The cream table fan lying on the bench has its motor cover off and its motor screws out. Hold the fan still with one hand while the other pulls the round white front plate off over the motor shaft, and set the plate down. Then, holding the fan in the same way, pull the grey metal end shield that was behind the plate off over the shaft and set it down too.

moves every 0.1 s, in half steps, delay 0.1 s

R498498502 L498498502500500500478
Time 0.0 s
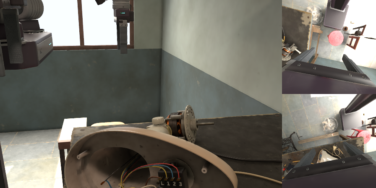C517 R439524369500600500482500598110e411428420 L483535503500600500482500598110e427442522

R509498508500490500500 L501500494496502497500
R527498519500474502500 L505500483493504493500
R549498532497456504500 L512502470490508486500
R567498542497440504500 L519502455486512479500
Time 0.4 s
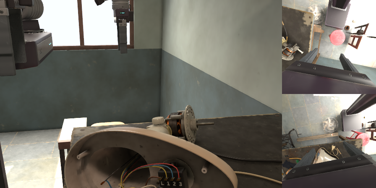C517 R442524372499600500471500596110e412428421 L483535500503600497484503599088e427441522

R576498547497430504500 L525502444483516474500
R580498550495428503500 L527502436481516470500
R582498550495426503500 L527502432482516468500
R584498551495426503500 L528500430482516466500
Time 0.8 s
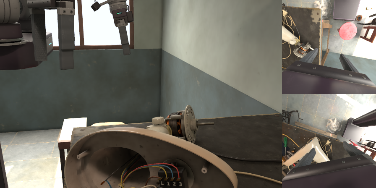C517 R461524382496600494424501565110e420429425 L490536486523596483499518598088e423439520

R586498551494426501500 L528498428482514466500
R588500552494428501500 L528498430484514466500
R590498552492428500500 L527500432486514465500
R591498554492428500500 L527500432489512463500
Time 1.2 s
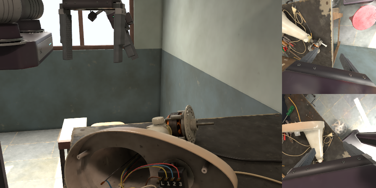C517 R479524393498599488402500518110e428431430 L496536471543585470514526596088e422440516

R595498555492426498500 L527498432491510464500
R597498555490426498500 L526496430493510464500
R601498558488428498500 L526496428493510462500
R604498561486428497500 L526496430495508460500
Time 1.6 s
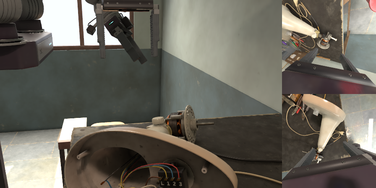C517 R499524404506598481406499467110e438435435 L502537457560571463528525593088e423444509

R608498562486428497500 L526496430496506458500
R609496560485430495500 L525496432496506458500
R609496560483432493500 L522496437496504458500
R606496561481436492500 L521494445495502462500
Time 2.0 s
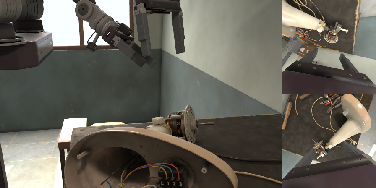C517 R522524417518596476433494426110e448443441 L508536443576551459537517591088e425454499

R593496555483446493500 L514494458496500469500
R573496543487458493500 L510494471496500477500
R546496525491474492500 L503496484499500485500
R518496510497488495500 L499498494
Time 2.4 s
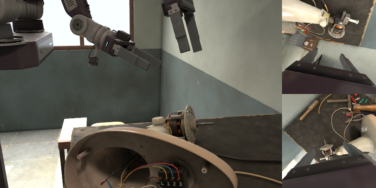C517 R536524425527593474458488410110e454450445 L511536437583537458540513591088e426460494

R502496502
hold
hold
hold
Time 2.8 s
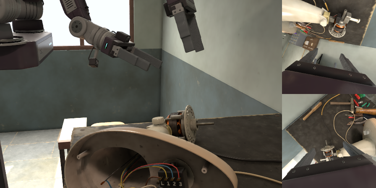C517 R538523426529592475460488409110e454451445 L511536436583536458540512591088e426462493

hold
R496496501 L497496504
R495494503
L495496503
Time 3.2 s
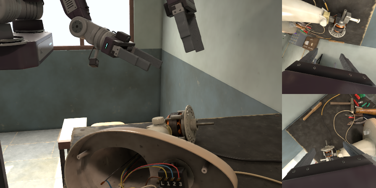C517 R538523426529592475460488409110e454450445 L511536436583536458540512591088e426461493

hold
hold
hold
R498502502 L498502502
R498514502e500516500 L498512502e502516500
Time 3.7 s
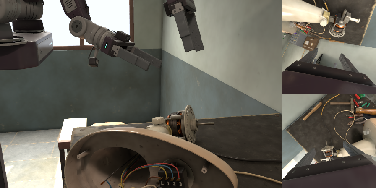C517 R538523426529592475460488409110e454450445 L511536436583536458540512591088e425461493

R496528501e500532500 L498528502e502532502
R496542501e500544500 L498542502e502546500
R498552502e502546500 L498552502e504552499
R498548502e502544500 L498548502e504548499
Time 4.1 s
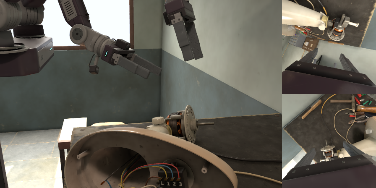C517 R537532426529592475460488409110e454458445 L511544436583536458540512591088e426470493

R498540502e500542500 L498540502e502544500
R498536502e500542500 L497536504e502540502
R498536502e500542500 L497538504e502542502
R498536502e500542500 L498536502e502540502
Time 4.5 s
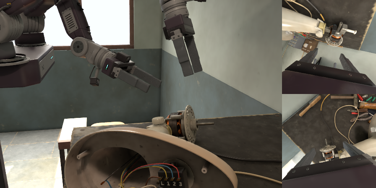C517 R538541426530592475460488409110e454466445 L511553436583536458540512591088e426478493

R498538502e500542500 L498538502e500542500
R498538502e500542500 L498538502e500542500
R498538502e500542500 L498538502e502542500
R498530502e500540500 L498530502e500536502
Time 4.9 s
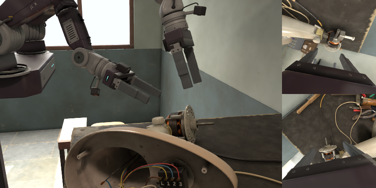C517 R538548426529592475460488409110e454473445 L511561436583536458540512591088e426485493

R497518504e498532500 L498518502e497524504
Re498518500
hold
hold
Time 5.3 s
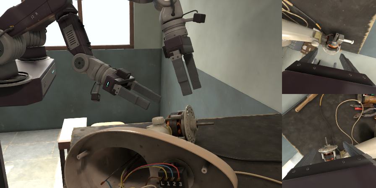C517 R538552426530592475460488409110e454479445 L511564436583536458540512591088e425490493

hold
hold
R503520505503502507460 L518512501495500493500
R511542508506504513460 L536524501492500486500
R515562507506504513460 L549532497491500484500
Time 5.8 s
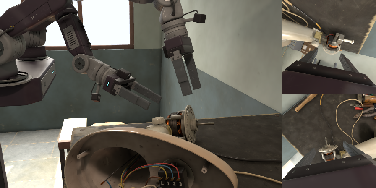C517 R538554427526593475459488409110e458485445 L513566436584533458540513591088e428495493

R514568503504502511460 L553532490492500486500
R507568495503502507478 L546526484
R504564491 L538518483
R502554490 L529510485
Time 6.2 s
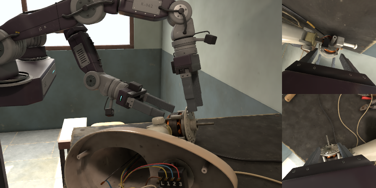C517 R541569426519596478458487410056e464498444 L524572434587525457541513590088e433509492

R501544494 L522504490
R501534496 L511500496
R501524496
R498512498
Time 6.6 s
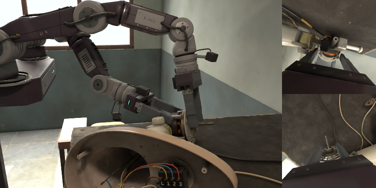C517 R542577425519596478458487410056e466502443 L528574431587525457541513590088e434513492

hold
hold
R497496504500500500460 L498498502498500500460
R497496504500500500460 L498498502498500500460
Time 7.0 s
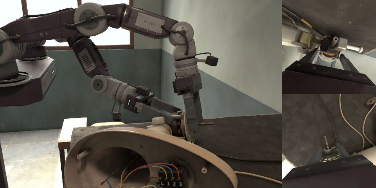C517 R542579424519596478458487410056e466503443 L528574431587525457541513590088e434513492

R498498502498500500460 L498498502500500500460
R496498499498500500466 L498498502500500498460
L498498502500500498490
L498498502500500500490
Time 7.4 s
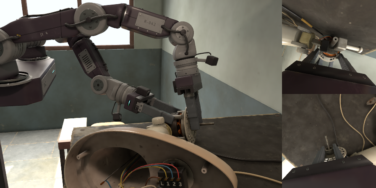C517 R542579425519595477458487410032e466503443 L528574432587524457541514590077e434514492

L498498502502500500490
R496498501
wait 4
R502496498
R509494496498498498500
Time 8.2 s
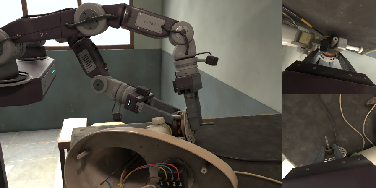C517 R542579425519596477458487410032e466504443 L528574432587525457541514590077e434513492

R516492491497498493500
R522488490496498489500
R529486489492498486500
R533486486491498482500
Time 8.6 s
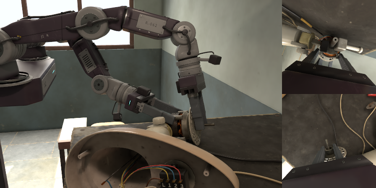C517 R547578422524594476459487410032e467506443 L529574431587525457541513590077e434513492

R535484486492498480500
R536484484490498478500
R538482485490496478500
R535482486490496478500
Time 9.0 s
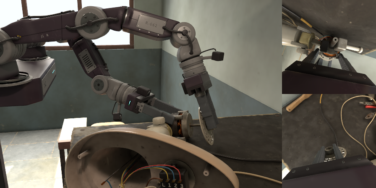C517 R554576419535589471458487410032e466505443 L529574431587525457541513590077e434513492

R533484488490498478500
R529486489490498480500
R515488495
hold
